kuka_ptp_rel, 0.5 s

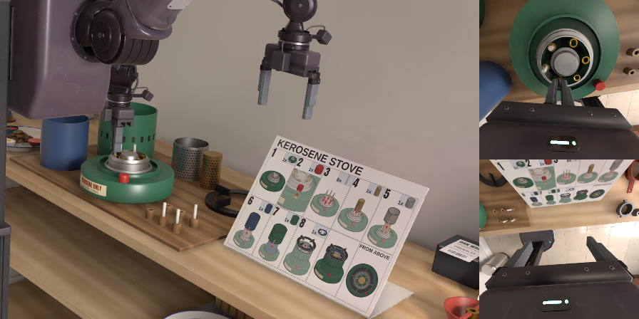R joints -3 134 9 118 -70 40 130, 391 -364 399, 0 0 -100, 0 -100 0, 110. L joints 100 49 -124 108 -63 -2 -48, 432 234 132, 0 0 -100, -25 -97 0, 7. Torso joints 820. Base. Camera -718 -1236 703, 72 63 -29, 68 -72 12

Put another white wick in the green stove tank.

R: PTP_REL {A1 -0.08, A2 0.02, A3 0.03, A4 -0.06, A5 0.02, A6 0.01, A7 -0.01}
L: PTP_REL {A1 -0.63, A2 -0.13, A3 -0.18, A4 -0.57, A5 0.70, A6 -0.30, A7 -0.46}
L: GRIP(21.9)
